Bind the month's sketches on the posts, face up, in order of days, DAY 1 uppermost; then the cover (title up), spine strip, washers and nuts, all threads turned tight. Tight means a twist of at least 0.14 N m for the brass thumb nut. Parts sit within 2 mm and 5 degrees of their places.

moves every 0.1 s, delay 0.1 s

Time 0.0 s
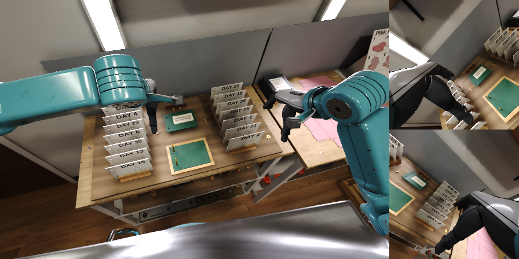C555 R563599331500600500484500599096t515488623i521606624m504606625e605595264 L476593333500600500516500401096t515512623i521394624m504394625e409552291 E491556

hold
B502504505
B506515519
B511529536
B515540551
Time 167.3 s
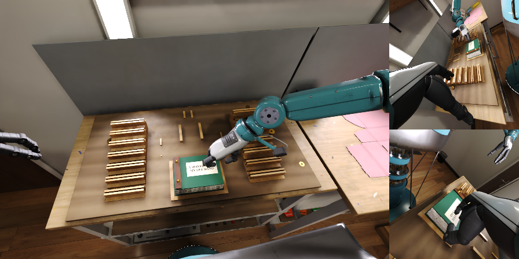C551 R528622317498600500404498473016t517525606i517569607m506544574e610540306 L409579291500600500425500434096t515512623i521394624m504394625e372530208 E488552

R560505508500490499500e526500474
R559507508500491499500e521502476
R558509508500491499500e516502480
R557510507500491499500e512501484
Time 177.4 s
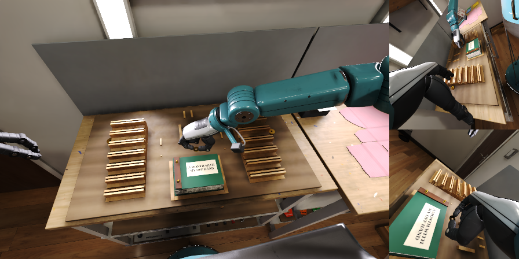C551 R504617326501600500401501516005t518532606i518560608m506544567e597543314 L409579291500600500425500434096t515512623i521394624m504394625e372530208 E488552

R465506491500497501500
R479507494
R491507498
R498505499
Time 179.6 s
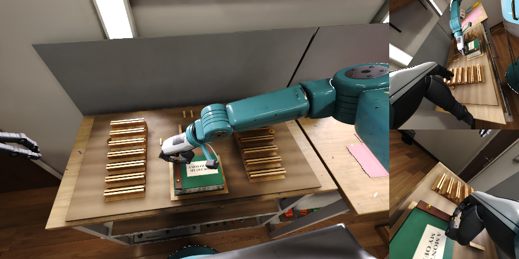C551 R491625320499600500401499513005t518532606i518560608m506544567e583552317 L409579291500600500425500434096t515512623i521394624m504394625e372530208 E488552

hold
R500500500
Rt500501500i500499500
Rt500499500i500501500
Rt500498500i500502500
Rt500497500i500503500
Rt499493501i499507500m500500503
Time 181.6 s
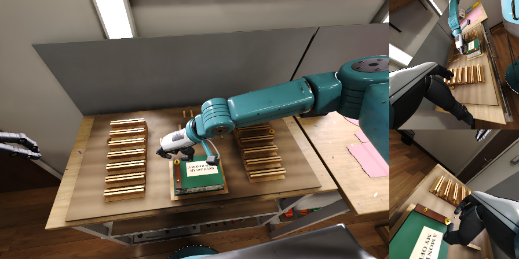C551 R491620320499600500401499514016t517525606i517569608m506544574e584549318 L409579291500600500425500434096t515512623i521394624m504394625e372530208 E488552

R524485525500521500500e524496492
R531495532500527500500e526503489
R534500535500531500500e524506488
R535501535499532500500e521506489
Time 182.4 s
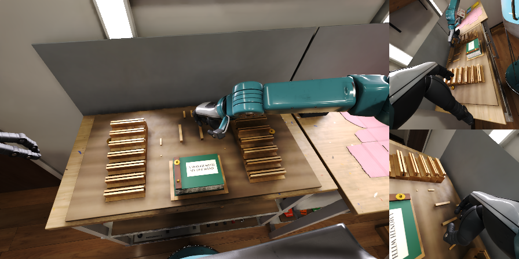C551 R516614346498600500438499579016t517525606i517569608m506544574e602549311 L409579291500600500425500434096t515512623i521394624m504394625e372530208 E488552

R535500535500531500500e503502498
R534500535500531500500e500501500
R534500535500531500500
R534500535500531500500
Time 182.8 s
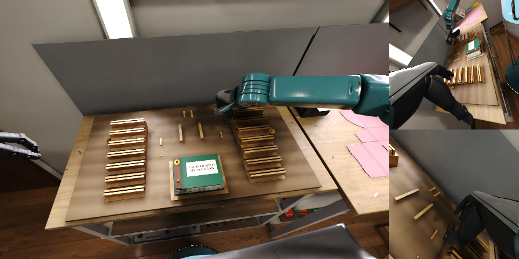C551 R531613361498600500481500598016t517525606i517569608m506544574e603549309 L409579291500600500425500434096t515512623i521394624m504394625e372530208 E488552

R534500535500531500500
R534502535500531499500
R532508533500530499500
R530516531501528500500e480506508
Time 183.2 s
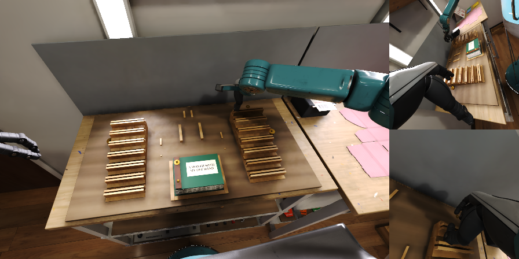C551 R546614376498600500527500596016t517525606i517569608m506544574e600551311 L409579291500600500425500434096t515512623i521394624m504394625e372530208 E488552

R528526529501525500500
R526532527501523500500
R524535525500522500500
R521534523500520500500
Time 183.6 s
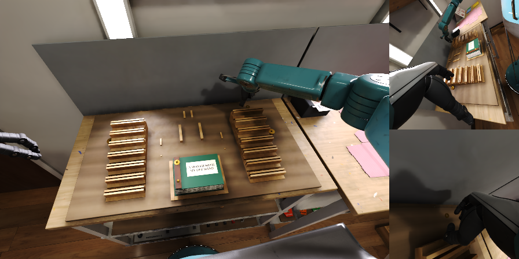C551 R558624389498600501562501578016t517525606i517569608m506544574e589556315 L409579291500600500425500434096t515512623i521394624m504394625e372530208 E488552

R514531516501514499500
R508526509501507499500
R503519504
R500512501501500500500
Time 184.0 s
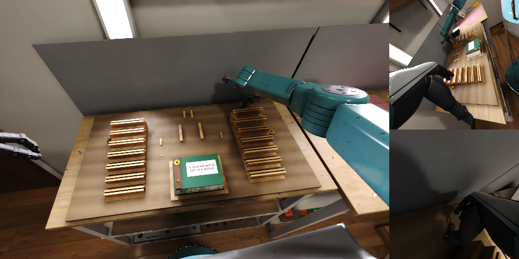C551 R565637396498600501578501563016t517525606i517569608m506544574e573563316 L409579291500600500425500434096t515512623i521394624m504394625e372530208 E488552

R500506500
hold
hold
hold
hold
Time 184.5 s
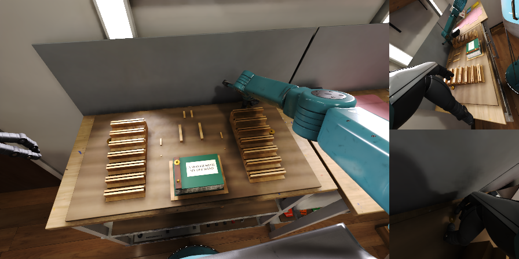C551 R566640397498600502578500563016t517525606i517569608m506544574e570565316 L409579291500600500425500434096t515512623i521394624m504394625e372530208 E488552

R499502501t501505500i501495500
R499503501
R499503500i501495500
Ri500495500
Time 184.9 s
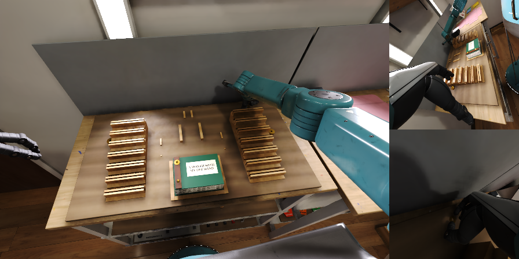C551 R566640397498600502578500563010t517529606i518564607m506544574e569565316 L409579291500600500425500434096t515512623i521394624m504394625e372530208 E488552

Rt500502500
Rt500502500i500496500
Rt500503500i500496501
Rt500504500i500496501
Rt500501500i500498500
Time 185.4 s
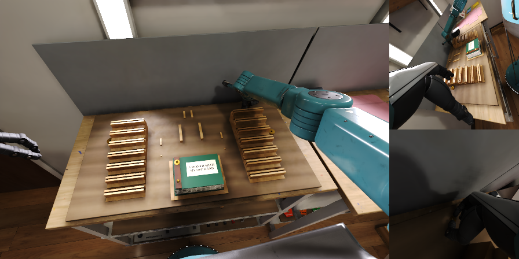C551 R566640397498600502578500563005t517532606i518559608m506544574e569565316 L409579291500600500425500434096t515512623i521394624m504394625e372530208 E488552

hold
R500502499t501503498i501497498m500500497
R500499499
R500496499t501504498i501496498m500500497
R499491499t500503498m500500497
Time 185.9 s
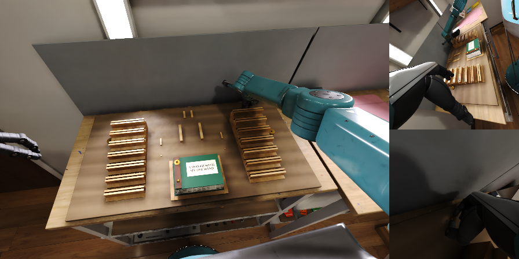C551 R566640397498600502578500563004t518532607i519560608m506544572e570565316 L409579291500600500425500434096t515512623i521394624m504394625e372530208 E488552

R496481496500496500500
R491470490500492500500m500500497e538483500
R487460483500488500500e544477498
R483455477499484500500m500500497e542476495
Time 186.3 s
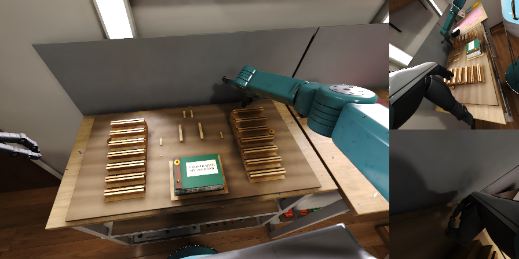C551 R564632395498600503574500567004t518532607i519560608m506544569e580560316 L409579291500600500425500434096t515512623i521394624m504394625e372530208 E488552

R478463472499479500500e537480492
R474476468499475500500
R470489464499473500500m500501498
R468496461499471500500
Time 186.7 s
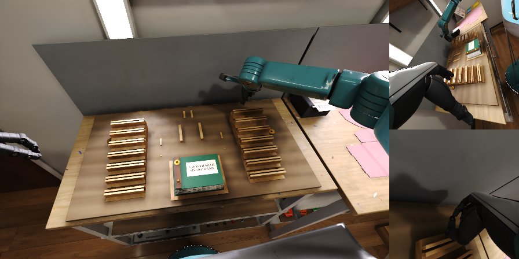C551 R555617383498600502551499586004t518532607i519560608m506544566e596552313 L409579291500600500425500434096t515512623i521394624m504394625e372530208 E488552

R467500459499469501500
R467500460499469501500
R467501460499470500500e510497495
R467501460500470500500e506496497
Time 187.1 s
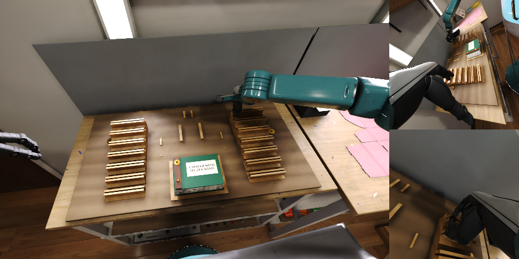C551 R541616366498600501509500600005t518532607i519560608m506545564e604552309 L409579291500600500425500434096t515512623i521394624m504394625e372530208 E488552

R467500460500470500500
R467500460499470501500
R467501460499470501500
R467501461499470500500
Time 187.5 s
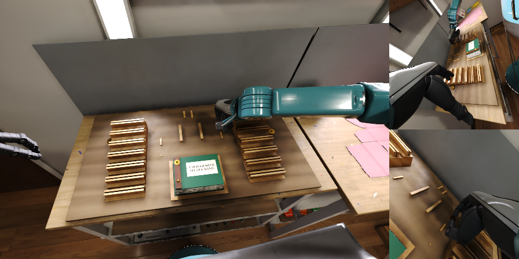C551 R526616349498600500465500594005t518532607i519560608m506545564e606551308 L409579291500600500425500434096t515512623i521394624m504394625e372531208 E488552

R468501461499470500500e491497507
R468500461500470500500
R469501462500471500500
R469502463499472500500
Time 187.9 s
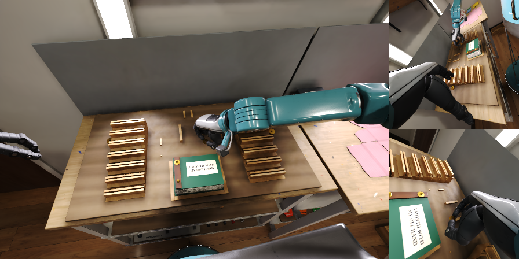C551 R512616331499600499428500569005t518532607i519560608m506545564e602551310 L409579291500600500425500434096t515512623i521394624m504394625e372530208 E488552

R469503462499472500500
R470503463499472501500e474495513
R473504467500475501500
R478506474500480500500
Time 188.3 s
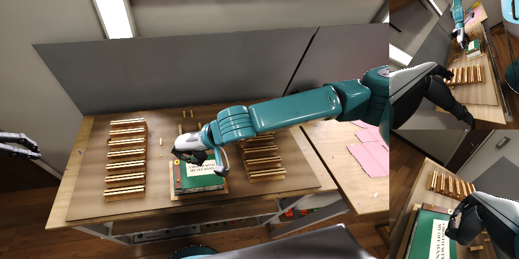C551 R499617315499600498406500533005t518532607i519560608m506545564e593550315 L409579291500600500425500434096t515512623i521394624m504394625e372530208 E488552

R487508484499488500500
R494507493499495500500
R499505498500498500500
R500502500
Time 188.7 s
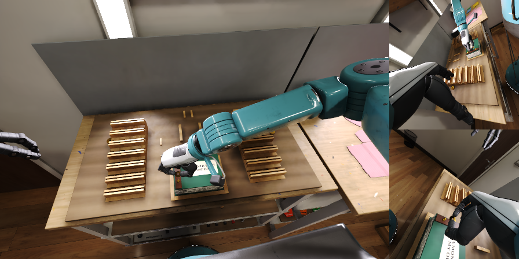C551 R493620307500600497401500513005t518532607i519560608m506545564e585550318 L409579291500600500425500434096t515512623i521394624m504394625e372530208 E488552

hold
hold
hold
R500501498
R501502495
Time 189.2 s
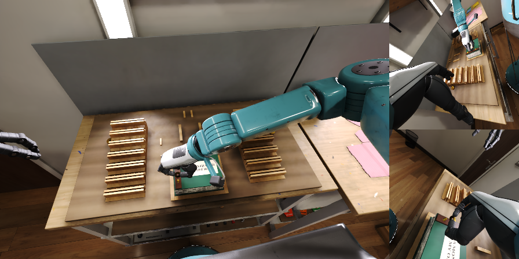C551 R493620307500600498401500512005t518532607i519560608m506545564e585550317 L409579291500600500425500434096t515512623i521394624m504394625e372530208 E488552

R501502493
R501503494
R500504496
R500504498
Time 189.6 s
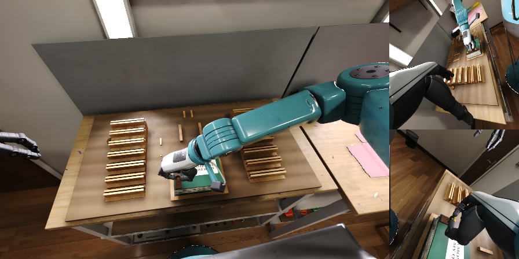C551 R493622304500600498401500513005t518532607i519560608m506545564e585552317 L409579291500600500425500434096t515512623i521394624m504394625e372530208 E488552

R500504499
R500504500
R500505500
R500505500
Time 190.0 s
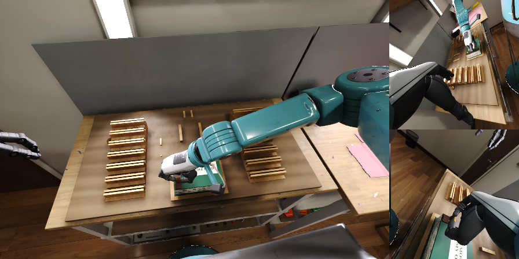C551 R493623304500600498401500513005t518532607i519560608m506545564e585553317 L409579291500600500425500434096t515512623i521394624m504394625e372530208 E488552

R500504500
R500504500
hold
hold
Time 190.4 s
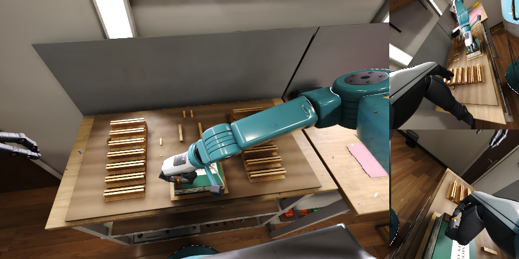C551 R493625304500600498401500513005t518532607i519560608m506545564e585555316 L409579291500600500425500434096t515512623i521394624m504394625e372530208 E488552

hold
hold
Li501500500
Li502500500m501500500
Li502500500m502500500
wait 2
Rt498503498
hold
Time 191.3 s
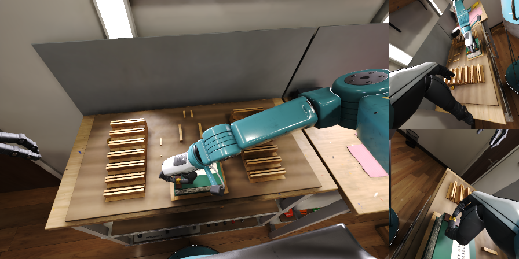C551 R493625304500600498401500512005t518532607i519560608m506545564e585555316 L409579291500600500425500434096t515512623i523394624m506394625e372530208 E488552

hold
Rt500501499i500497499 L502504507500497500500t500495501i501509501m500506500
Rt501500500i500499500 L504510515500492499500t500490501i501514501m500511500
Rt501499500i500501500 L507517524499487499500t500489501i500514500m500512500
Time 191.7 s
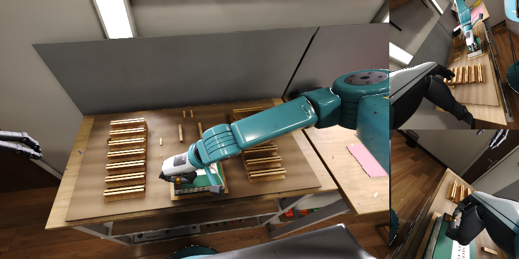C551 R493625304500600498401500512005t517532607i518560608m506545564e585555317 L409580293500600500427500431096t515509624i524400625m506397625e372531209 E488552

Rt501498501i500502500 L509522531499483499500t500487500i500511500m500512500
Rt500497500i500503500 L510525535499481499500t500488500i500512500m500512500
Rt499493500i499508500m500499504 L510526536500481499500t500488500i500513500m500512500
R500499500t499495499m500499507 L510527535500481499500t500487500i500512500m500512500
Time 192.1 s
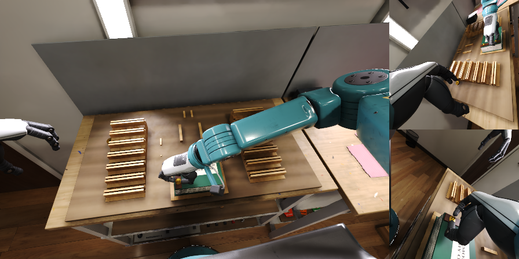C551 R493625304500600498401500513008t518530607i518562608m506545564e585555316 L413590306502600498447500415064t515494624i524417625m506413625e371540219 E488552

R500497500m500499507 L510527534500481499500t500489500i500511500m500512500
R500495500m500500506 L510528534500482499500t500490500i500505500m500511500
R501493500 L510529534500482499500t500492500i500504500m500505500
R504492501 L509530532500482499500t500497500m500504500
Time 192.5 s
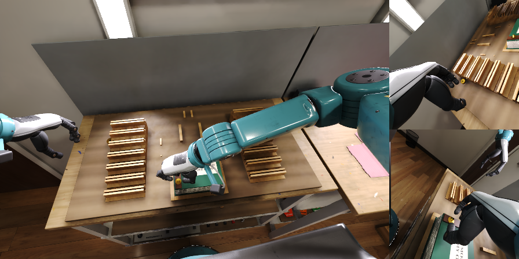C551 R493624304500600498401500512015t517526606i517568608m506543573e585554317 L417602321505600498472500404038t515481624i524428625m506427625e374552233 E488552

R509490503 L509530531500483499500t500497500
R523487507500501500500 L508529528500484499500t500497499i500503499m500503499
R539484511 L507527526501486499500t500499500i500501500m501501500
R550482515501501500500m500500501e547471482 L507526525501486500500i500499500e518518521
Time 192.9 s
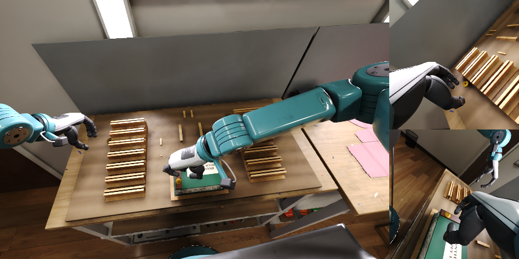C551 R500619306500600498401500513015t517526606i517568608m506544574e591550316 L421614334507600499496499400031t515476624i524431625m506430625e381564245 E488552

R554481516501502500500 L507526525500486500500
R555483517500502500500 L507526524500487500500i500499500
R556485517500502499500 L506526520501489499500
R556488517500502499500 L504524514501492500500
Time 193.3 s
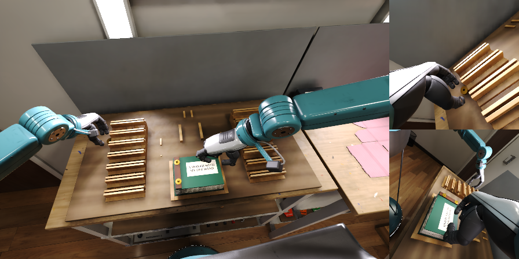C551 R523611314499600499401499516015t517526606i517568608m506544575e612539305 L424625344508600501516499401033t515477624i524429625m507430625e389572254 E488552

R556490516500502499500 L502522508500496500500
R554493516500502499500 L501517503500498500500
R551496516500502500500 L500511501
R548498515 L500505500
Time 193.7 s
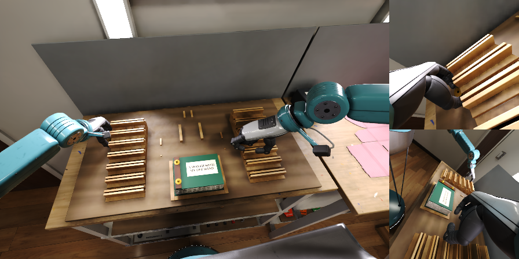C551 R547607321500600500402500519015t517526606i517568608m506544575e628535287 L425634348509600501522500402033t515477624i524429625m507430625e395577257 E488552

R545499513500501499500
R535499510
R524499507500501499500
R512499504
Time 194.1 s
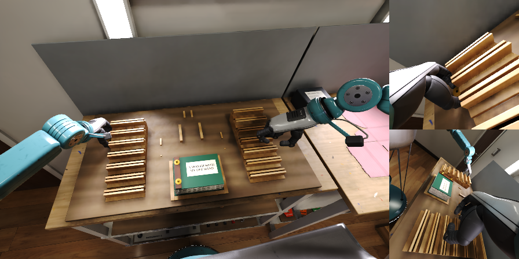C551 R564606326499600500402500521015t517526606i517568608m506544575e634536275 L425635348508600502522500402033t515477624i524429625m507430625e395577257 E488552

hold
hold
hold
L500502500t500495500i500504500m500505500
hold
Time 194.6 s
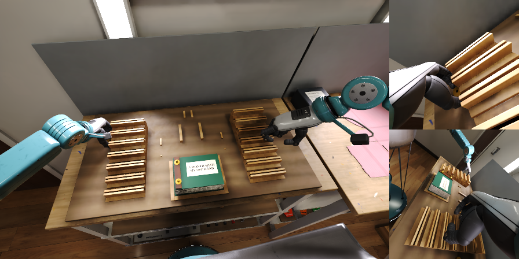C551 R566606326500600500402500522015t517526606i517568608m506544575e635536273 L425635348508600502522500402033t515477624i524429625m507430625e395577257 E488552

L500502500t500495500i500504500m500505500
Lt500495500i500504500m500505500
Lt500496500i500504500m500505500
Lt500501500i500505500m500501500
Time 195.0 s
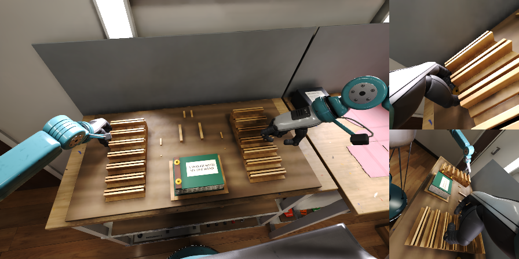C551 R566606326500600500402500522015t517526606i517568608m506544575e635536273 L425635348508600502522500402022t516472625i524434625m507435626e396578257 E488552

Li500505500
L500500500t500494499i500501500m499503499
L500497500t501487497i499502499m499506498
L500492500t501489497i499501499m499505498
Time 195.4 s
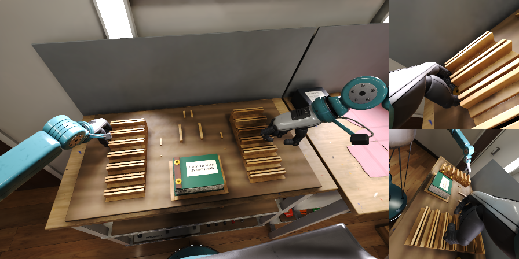C551 R566606326500600500402500522015t517526606i517568608m506544575e635536273 L425635348508600502522500402021t515473625i524438626m507437626e396578257 E488552

L500480500i499503498
L500467500t500491497i499505498m500505498
L501454500500501500500t500491498
L503447498500503500500e488478505
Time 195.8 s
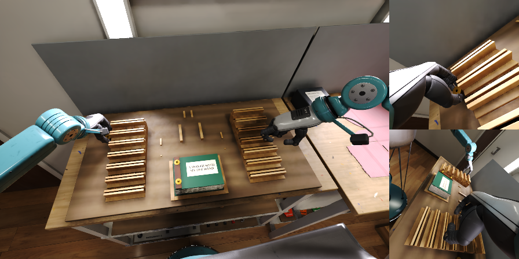C551 R566606326500600500402500522015t517526606i517568608m506544575e635536273 L425627348508600502522500402018t516470624i524436625m506438625e394575257 E488552

L513455493500509500500t500490498
L523470486500516500500t500488497i499505499m500506498
L534486479499524500500t501487496i499506498
L541495476499529500500m500507497
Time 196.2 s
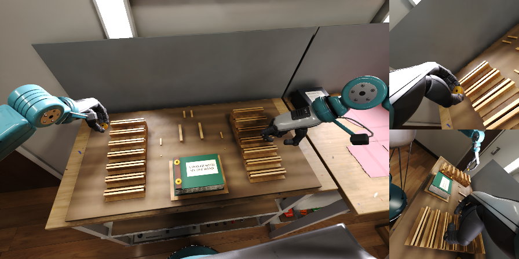C551 R566606326500600500402500522015t517526606i517568608m506544575e635536273 L430609344508600501509500400018t515470624i524436625m506438625e389568258 E488552

L545500474500532499500
L545501474500532499500
L545501473500532500500
L545500474500532500500
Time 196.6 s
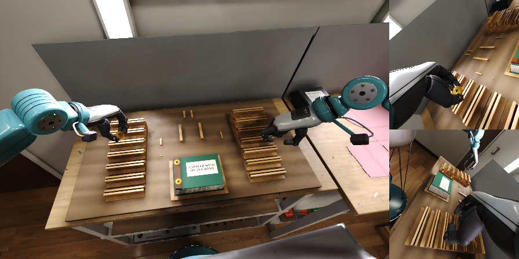C551 R566606326500600500402500522015t517526606i517568608m506544575e635536273 L449608333508600497464500407018t516470624i524437625m506438625e389568257 E488552

L545500474499532499500
L545500474499531499500
L545500474500531500500
L545500474500532500500e519500521
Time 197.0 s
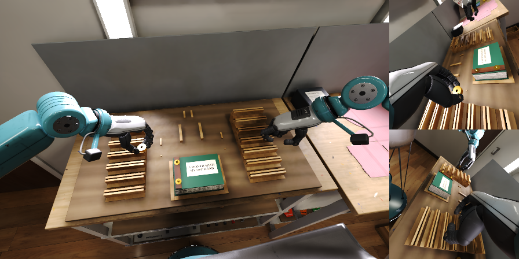C551 R566606326500600500402500522015t517526606i517568608m506544575e635536273 L468608322506600494425500433018t516470624i524437625m506438625e393569263 E488552

L544501474499531500500
R500501500 L541503476499529500500
L531512481500522500500
L520519488500514499500
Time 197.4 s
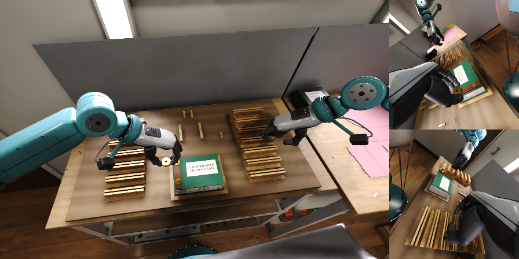C551 R566607326500600500402500522015t517526606i517568608m506544575e635536274 L487609311502600491404499474018t516470624i524437625m506438625e403570272 E488552

L509518494500507499500
L503513498
L500508500
Lt500488497i499506499
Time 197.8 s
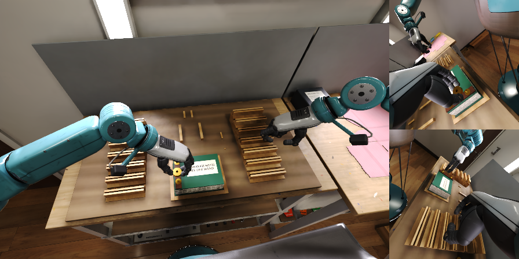C551 R566607326500600500402500522015t517526606i517568608m506544575e635536274 L493616307501600492401500487018t516470624i524437625m506438625e408574273 E488552

hold
hold
hold
L500500498
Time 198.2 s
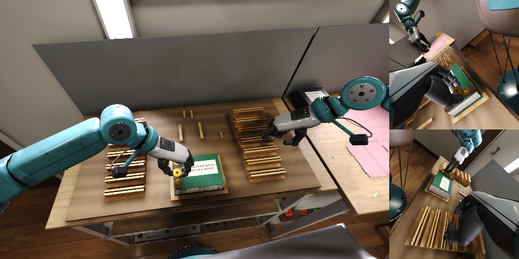C551 R566607326500600500402500522015t517526606i517568608m506544575e635536274 L492616307501600492401500487018t515470624i524437625m506438625e408574273 E488552

L501501495
L501502492
L501502491
L501503494
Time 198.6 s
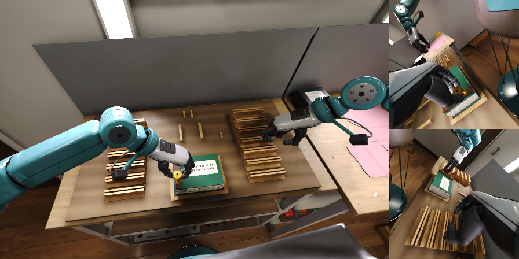C551 R566607326500600500402500522015t517526606i517568608m506544575e635536274 L493617306501600492401500487018t515470624i524437625m506438625e407574272 E488552

L501504498
L500505500
L500505500
L500505499
